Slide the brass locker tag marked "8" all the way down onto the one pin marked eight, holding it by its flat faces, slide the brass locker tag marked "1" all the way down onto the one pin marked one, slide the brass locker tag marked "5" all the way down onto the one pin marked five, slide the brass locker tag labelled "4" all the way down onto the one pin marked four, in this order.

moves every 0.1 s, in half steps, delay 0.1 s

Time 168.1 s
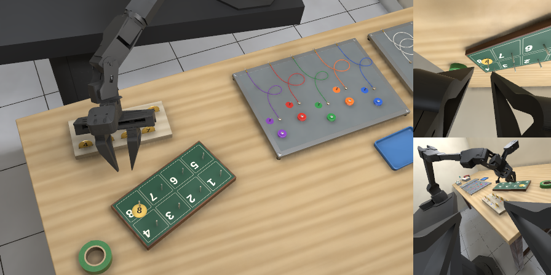C558 R397693420599517499498510400066 L474722370515580443599490512027

L497448512501466540500
L497450512503466539500
L497450512503466539500
L497450512504466540500
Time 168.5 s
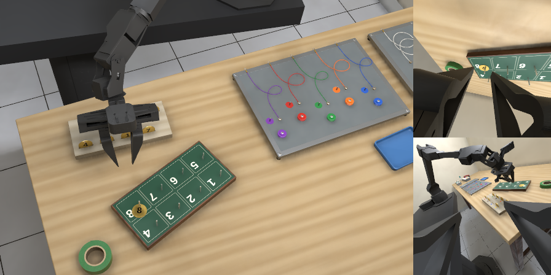C558 R397693420599517499498510400066 L474722373509585449595508530027

L499450511504466540500
L499450511505466539500
L499450511504464538500
L496448511504464538500
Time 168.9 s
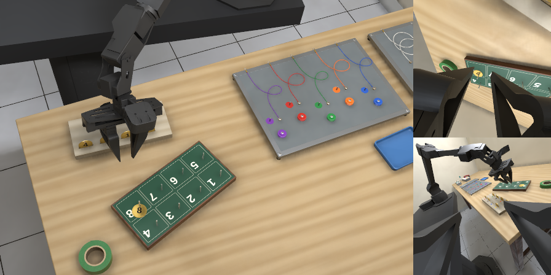C558 R397693420599517499498510400066 L474722377502590456584523549027

L496448511506464536500
L495448509508466537500
L496450511508464537500
L497450510510464535500
